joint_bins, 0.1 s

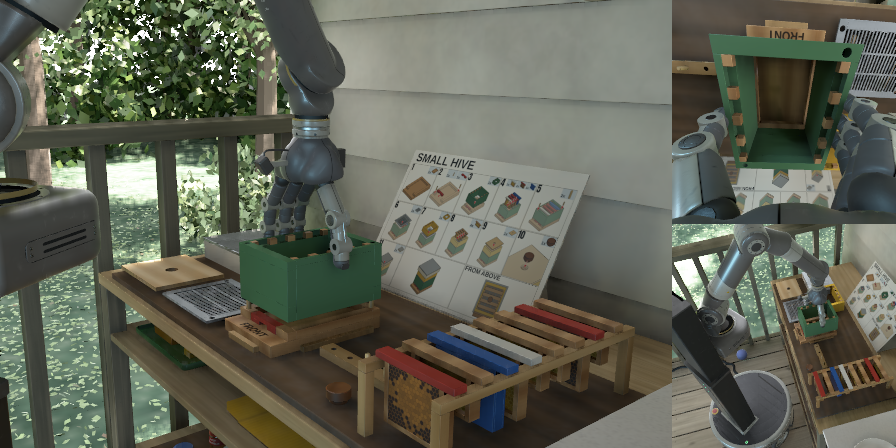R joints 53 32 28 114 -33 46 -79, 491 -238 158, 1 2 -100, 58 81 2, 140, tips 0 -84 176, 30 80 178, 0 80 178, -30 80 178. Torso joints 797. Base. Camera -542 -611 445, 93 30 -23, 30 -95 0

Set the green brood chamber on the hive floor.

127 130 127 128 127 126 129 210 128 128 128 128 128 128 128 128 128 128 128 128 128 128 128 128
